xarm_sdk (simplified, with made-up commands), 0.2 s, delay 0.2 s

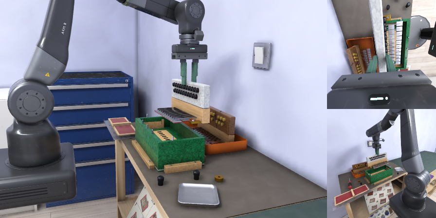R 553 -8 256, 0 -5 -100, -100 0 0, 25. Base. Camera 161 -893 387, 32 92 -23, 95 -32 1
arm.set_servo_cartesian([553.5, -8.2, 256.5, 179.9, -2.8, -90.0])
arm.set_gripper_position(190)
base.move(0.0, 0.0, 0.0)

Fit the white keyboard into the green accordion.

arm.set_servo_cartesian([534.2, 18.4, 247.2, 179.8, -2.8, -89.6])
arm.set_gripper_position(3)
